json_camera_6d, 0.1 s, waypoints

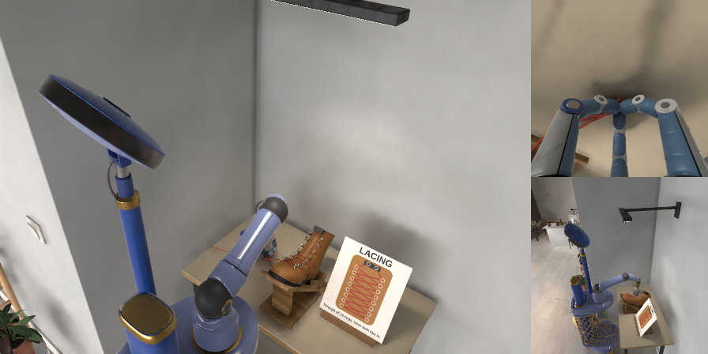R -7 337 1893, -2 82 57, 50 -48 72, 1, tips 0 -8 134, 7 5 134, -8 4 134. Base. Camera 2174, 2 -82 -57
{"arm": {"position": [-0.007, 0.337, 1.893], "rotation": [-0.864, -0.300, 0.404, 0.503, -0.481, 0.718], "gripper": 0.001, "thumb": [0.000, -0.008, 0.134], "index": [0.007, 0.005, 0.134], "middle": [-0.008, 0.004, 0.134]}, "base": [0.000, 0.000, 0.000]}

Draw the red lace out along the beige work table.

{"arm": {"position": [-0.035, 0.316, 1.916], "rotation": [-0.861, -0.303, 0.409, 0.508, -0.479, 0.716], "gripper": 0.000, "thumb": [0.000, -0.002, 0.130], "index": [0.000, 0.000, 0.128], "middle": [-0.001, 0.001, 0.129]}, "base": [0.000, 0.000, 0.000]}
